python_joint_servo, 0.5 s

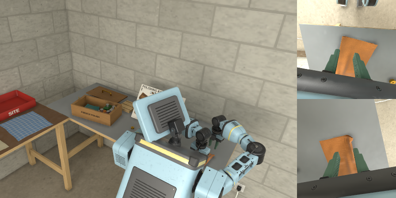R joints 136 27 -95 90 102 -91 -106, 549 -117 98, 1 1 -100, -20 -98 -1, 33. L joints 130 -2 -82 104 101 -97 96, 345 -83 98, 0 2 -100, 18 98 2, 33. Torso joints 334. Base. Camera -804 -371 1137, 76 44 -48, 53 -85 6
right.servo_j([2.375, 0.475, -1.654, 1.565, 1.785, -1.586, -1.853])
right.gripper.move(0.033)
left.servo_j([2.277, -0.030, -1.425, 1.810, 1.755, -1.695, 1.680])
left.gripper.move(0.033)
torso.move(0.334)
base.move(0.000, 0.000, 0.000)

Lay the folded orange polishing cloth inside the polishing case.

right.servo_j([2.382, 0.463, -1.653, 1.555, 1.789, -1.602, -1.851])
right.gripper.move(0.036)
left.servo_j([2.276, -0.020, -1.414, 1.817, 1.757, -1.693, 1.678])
left.gripper.move(0.036)
base.move(0.000, 0.000, -0.001)
